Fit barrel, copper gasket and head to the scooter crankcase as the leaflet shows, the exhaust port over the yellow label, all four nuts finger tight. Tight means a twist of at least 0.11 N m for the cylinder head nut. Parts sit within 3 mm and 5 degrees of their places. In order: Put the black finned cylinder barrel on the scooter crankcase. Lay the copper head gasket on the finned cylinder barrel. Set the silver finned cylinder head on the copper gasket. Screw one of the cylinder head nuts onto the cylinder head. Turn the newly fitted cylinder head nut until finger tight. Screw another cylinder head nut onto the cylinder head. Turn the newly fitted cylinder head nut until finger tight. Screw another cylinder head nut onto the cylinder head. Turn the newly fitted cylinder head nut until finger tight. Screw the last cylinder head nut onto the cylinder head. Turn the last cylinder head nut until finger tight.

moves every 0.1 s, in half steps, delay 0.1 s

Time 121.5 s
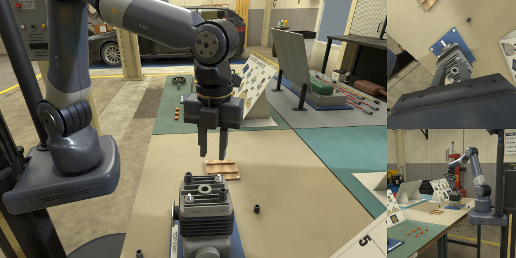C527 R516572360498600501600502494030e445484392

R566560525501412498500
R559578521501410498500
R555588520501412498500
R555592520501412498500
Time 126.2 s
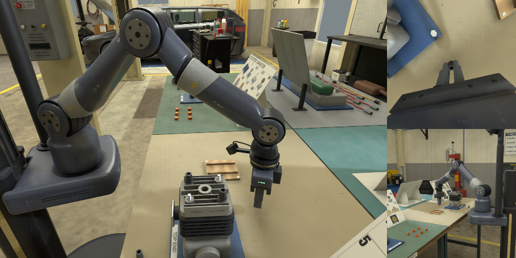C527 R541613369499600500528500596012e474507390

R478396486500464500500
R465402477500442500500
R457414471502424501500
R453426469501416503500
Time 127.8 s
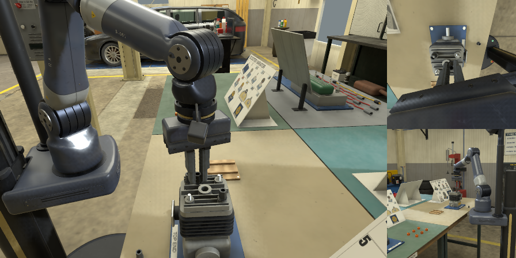C527 R498573340500600500409500458012e436481387

R485520490500482500500
hold
R499504502500498500500
hold
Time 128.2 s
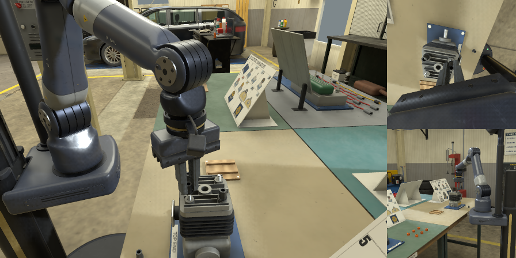C527 R496576339500600500413500451012e436481386

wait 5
R502500501
hold
hold
hold
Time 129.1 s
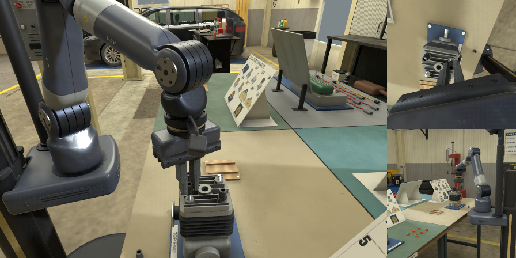C527 R496576339500600501413500451012e436481386

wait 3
R498500499
R498504499
R497508501
R499510502
R500510500
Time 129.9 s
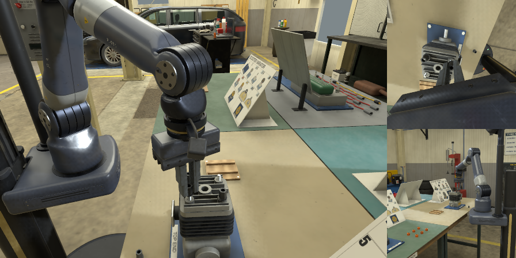C527 R496578339500600501413500451012e436482385

R500510500
R497510501
R499508502
hold
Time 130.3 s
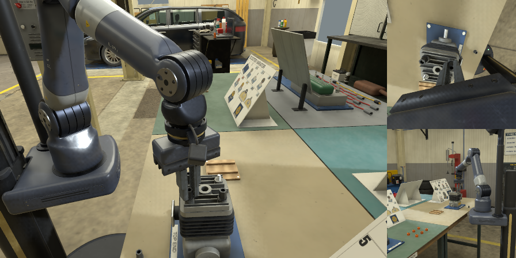C527 R496580339500600500413500451012e437482385

hold
R497502501500528500500
R497502501500562500500
R497502501499588502500
R497502501499604502500
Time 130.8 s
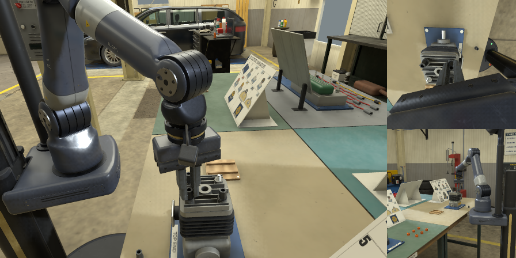C527 R496580339500600500401500488012e437482385

R497502501500612500500
R497502501500616500500
R497502501499614502500
R496502503499614502500
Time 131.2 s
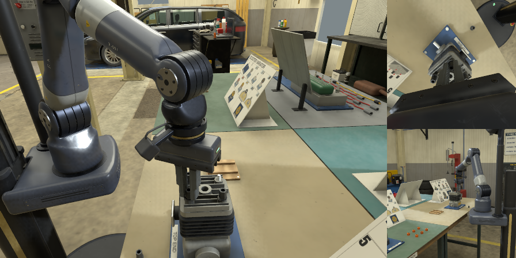C527 R496580339499600500419499559012e437482385

R496502503500614500500
R496502503500614500500
R496502503502616501500
R496502503502616501500
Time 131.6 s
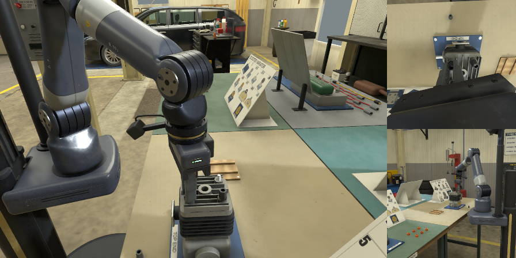C527 R496580339499600501502499600012e437482385

R496502503499614502500
R498502504499614502500
R498502504502616501500
R498502504500616500500
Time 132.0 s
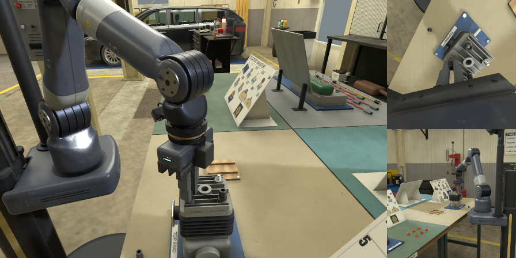C527 R496580339499600501570500572012e437482385

R498502504500616500500
R498502504500614500500
R498502504500616500500
R498502504500614500500
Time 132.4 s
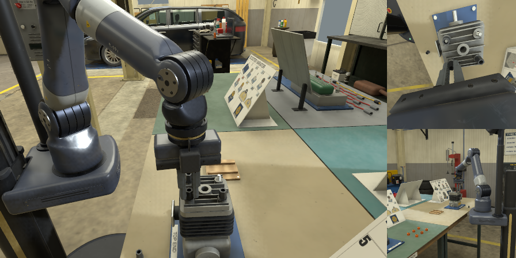C527 R496580339499600501599501483012e437482385

R498502504500616500500
R499502502500614500500
R499502502500614500500
R499502502500614500500
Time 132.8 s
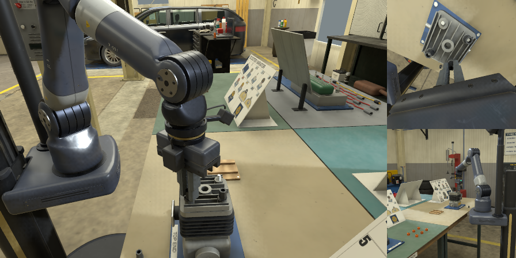C527 R496580339500600501560501420012e437482385

R499502502500614500500
R499502502500608500500
R499502502500584500500
R499502502500556500510
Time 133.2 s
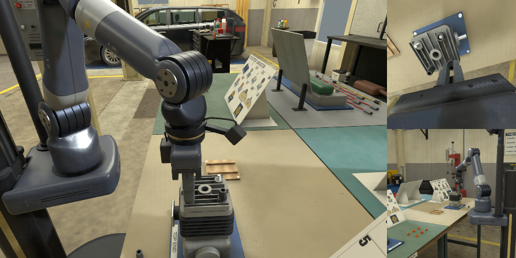C527 R496580339500600501483501401012e437482385

R499502502500528500508
R499500502500506500500
R497498501500478500500
R497498501500452500500
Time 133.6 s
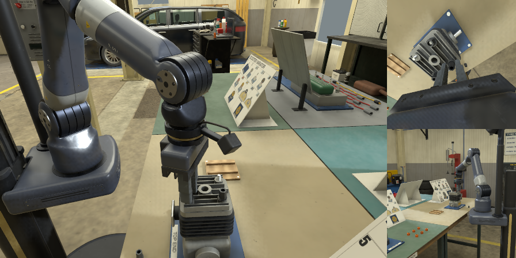C527 R496580339500600501473501404020e437482385

R500500500500422500500
R500500500500398500500
R499498502500388500500
R499498502500384500500
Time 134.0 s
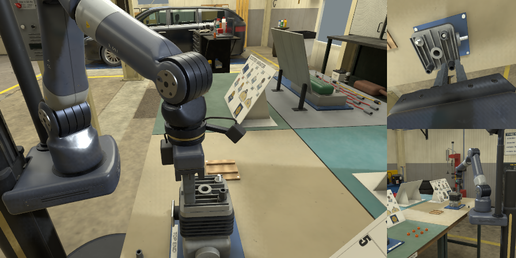C527 R496580339500600501531501405020e437482385

R500500500502384501500
R500500500502384501500
R497500501501384498500
R497500501501384498500
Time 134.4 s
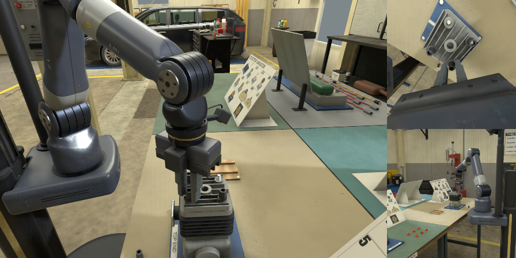C527 R496580339499600501596501473020e437482385

R500498500500384500500
R500498500500386500500
R499500502500386500500
R497500501500384500500
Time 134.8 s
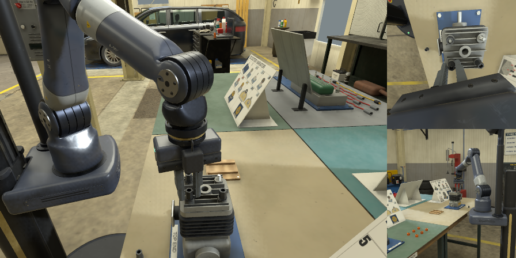C527 R496580339499600501582500557020e437482385

R500500500500386500500
R500500500500386500500
R500498500500386500500
R499498502502386501500
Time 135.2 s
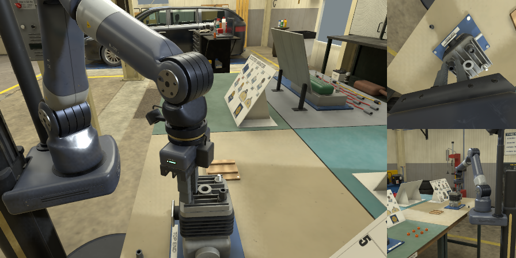C527 R496580339499600500520500598020e437482385

R499500502502384501500
R500500500500384500500
R498500499500384500500
R497498501501386498500
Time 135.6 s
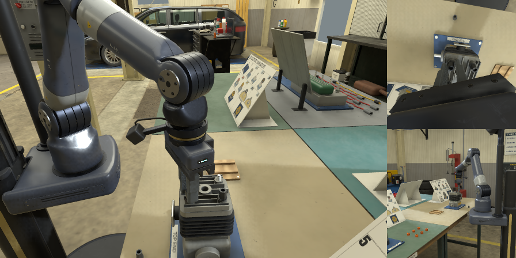C527 R496580339499600500437499578020e438482385

R499500502501386498500
R500498500500390500500
R500500500500410500500
R500500500500436500489
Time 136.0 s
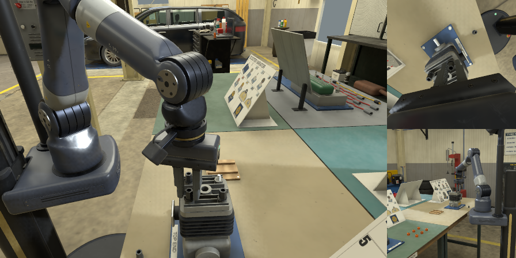C527 R496580339499600500400499506020e437482385

R497500501500464500500
R499498502500486500500
hold
hold
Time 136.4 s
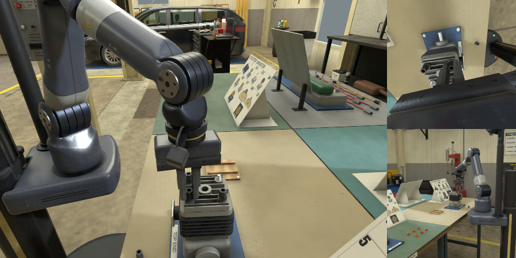C527 R496580339499600500402499482013e437482385

R497498501500502500496
hold
R497498501500500500500
hold
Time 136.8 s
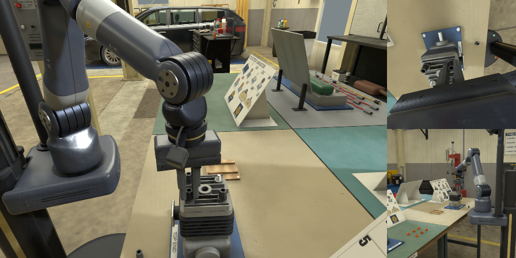C527 R496580339499600500402499482013e437482385

hold
R497498501500530500500
R497498501500562500500
R497498501500586500500
R497498501499606502500
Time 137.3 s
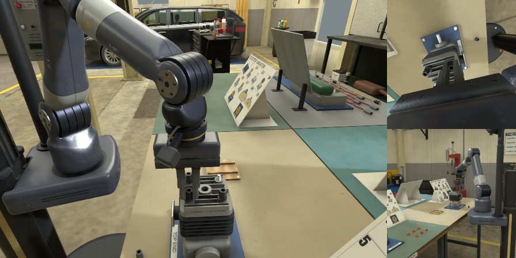C527 R496580339500600501402499522013e437482385

R497498501499616502500
R497498501499618502500
R497498501500618500500
R497498501500618500500
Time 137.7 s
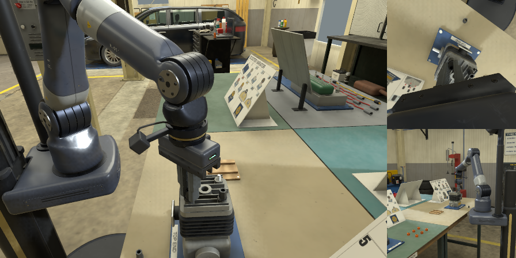C527 R496581339499600501445499583013e437482385

R497498501499616502500
R496498503499616502500
R496498503500616500500
R496498503500616500500
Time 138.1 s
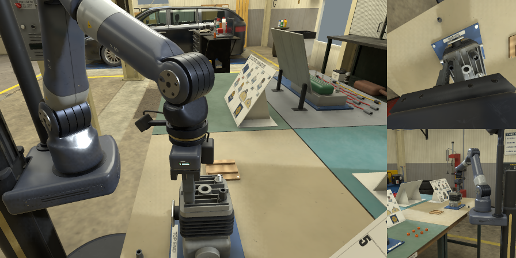C527 R496581339499600501540500592013e438482384

R496498503500614500500
R496498503500616500500
R496498503500616500500
R496498503500618500500
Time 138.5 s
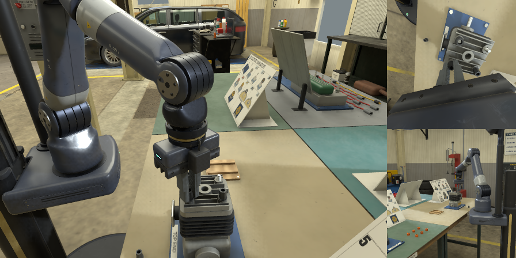C527 R496581338499600501592500540013e437482384

R498498504502618501500
R498498504502616501500
R498498504500616500500
R498498504500618500500
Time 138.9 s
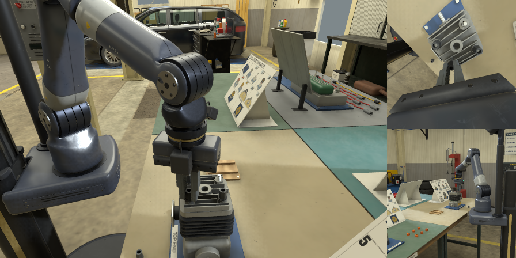C527 R496581338499600501589501455013e437482384

R498498504500616500500
R498498504499618502500
R499498502499614502500
R499500502500610500500
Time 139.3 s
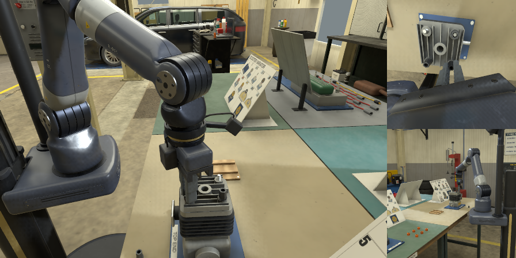C527 R496581339499600501511501401013e437482385

R499498502500586500500
R499498502500554500510
R499498502500526500508
R499498502500506500500
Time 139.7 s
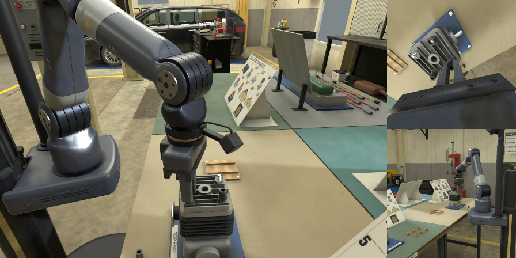C527 R496581339500600501466501406021e437482385

R500500500500478500500
R500500500500452500500
R499500502500422500500
R499500502500396500500
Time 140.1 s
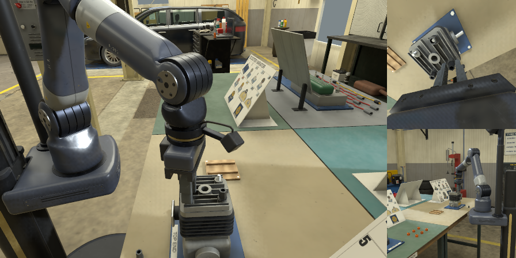C527 R496581339499600501490501400021e437482385

R500498500501386498500
R500498500501384498500
R497500501500384500500
R497500501500384500500
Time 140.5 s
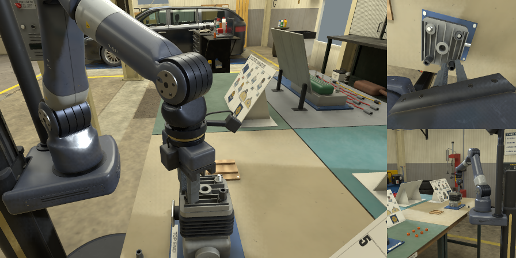C527 R496581339500600501577501436021e437482385

R500498500500386500500
R500498500500386500500
R499500502502384501500
R499500502502386501500
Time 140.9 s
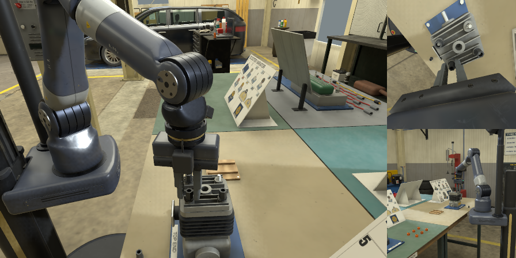C527 R496581339499600501600501506021e438482384

R500500500500384500500
R498500499500386500500
R497498501500386500500
R499498502501386498500
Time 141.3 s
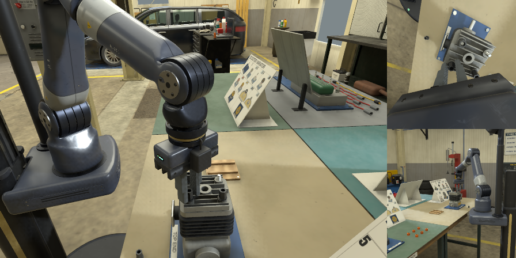C527 R496581339499600501559500581021e438482385

R499500502500386500500
R500500500500384500500
R500498500500384500500
R498498499500386500500
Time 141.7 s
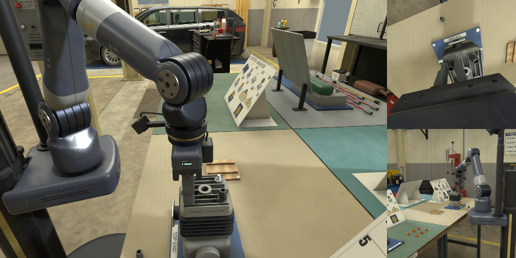C527 R496581339499600500476499597021e437482385

R500500500500384500500
R500500500500384500500
R499498502500386500500
R499498502500388500500
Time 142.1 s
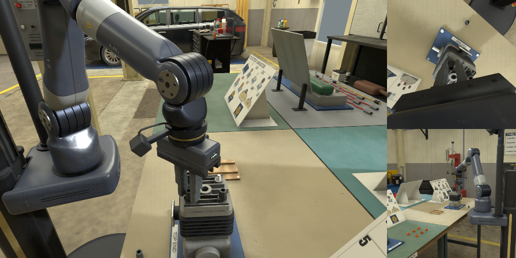C527 R496581339499600500406499534021e437482385

R500500500500410500500
R500500500500438500488
R497498501500466500500
R497498501500486500500
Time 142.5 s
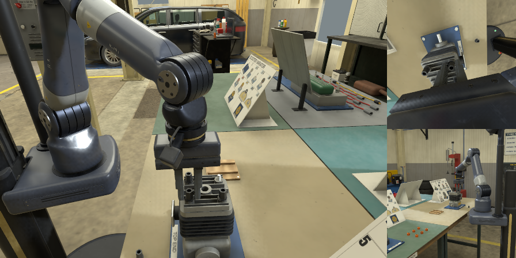C527 R496581339499600500401499484013e437482385

hold
hold
hold
hold
R497500501500530500500
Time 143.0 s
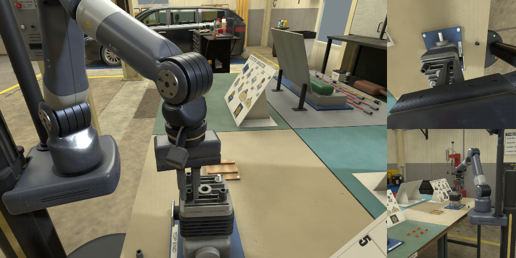C527 R496581339499600500401499485012e437482385

R497500501500562500500
R497500501500588500500
R497500501500606500500
R497500501500612500500
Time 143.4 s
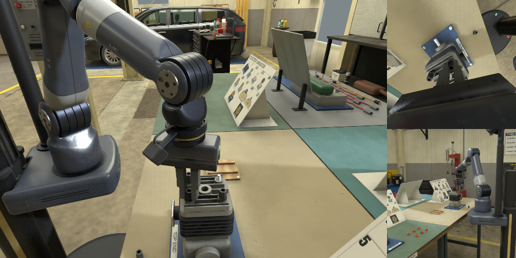C527 R496581339500600500410500543012e437482385

R497500501500614500500
R497500501502616501500
R497500501502616501500
R496500503499616502500
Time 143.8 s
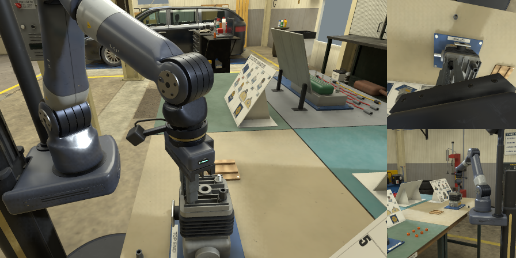C527 R496581339499600501485499599012e438482384

R496500503499616502500
R496500503500618500500
R496500503500616500500
R496500503500616500500
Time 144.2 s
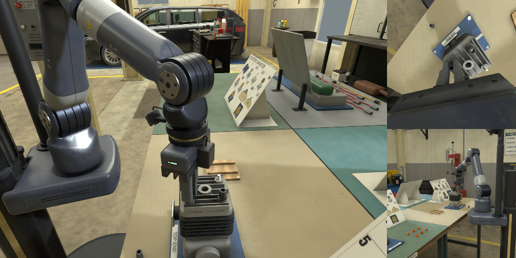C527 R496581338499600500566500575012e438482384

R496500503500618500500
R496500503500618500500
R496500503502618501500
R498500504500614500500
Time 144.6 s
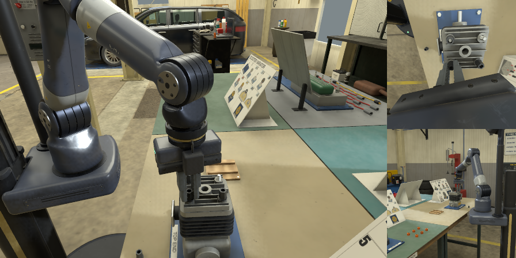C527 R496581338499600501600501496012e438482384

R498500504500616500500
R498500504500616500500
R498500504500616500500
R498500504500614500500
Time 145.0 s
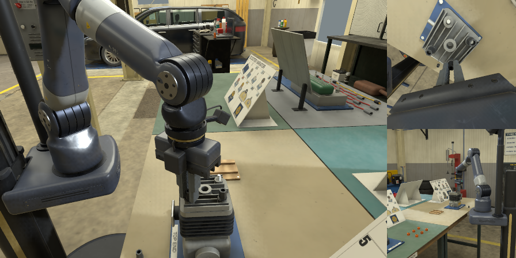C527 R496581339500600501562501421012e437482384

R498500504500616500500
R498500504500618500500
R499500502500610500500
R499500502500586500500
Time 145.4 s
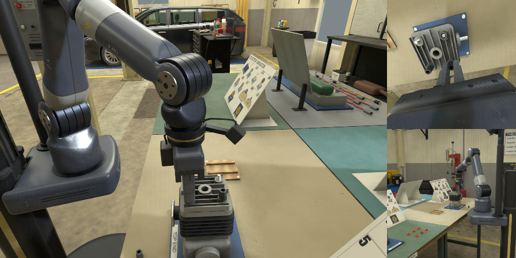C527 R496581339500600501491501400012e437482385

R499500502500554500510
R499500502500528500508
R499500502500506500500
R500498500500478500500
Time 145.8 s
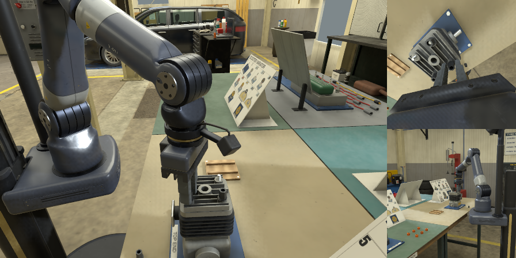C527 R496581339500600501469501405020e437482385

R500498500500450500500
R499500502500420500500
R499500502500398500500
R500498500500388500500
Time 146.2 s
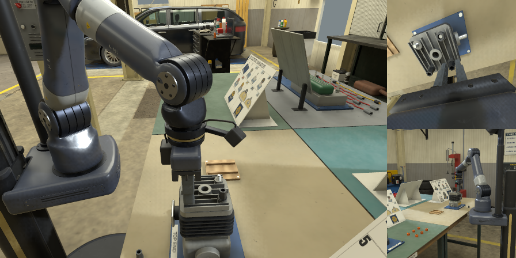C527 R496581339499600501522501402020e437482385

R500498500500386500500
R499500502502384501500
R497500501502384501500
R498500499501384498500
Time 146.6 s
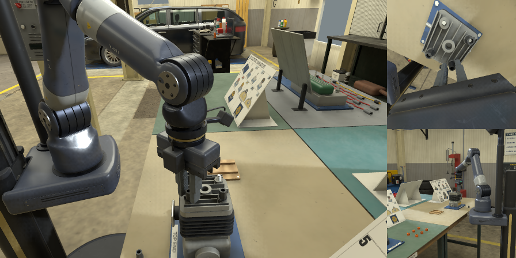C527 R496581339499600501589502454020e438482384

R500498500501386498500
R500498500500386500500
R500500500500386500500
R499500502500384500500
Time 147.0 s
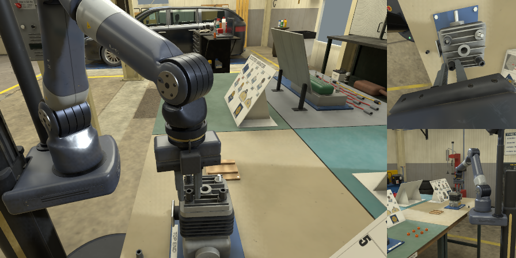C527 R496581339499600501588500548020e438482384

R499500502500384500500
R497498501500386500500
R498500499502384501500
R500500500502386501500
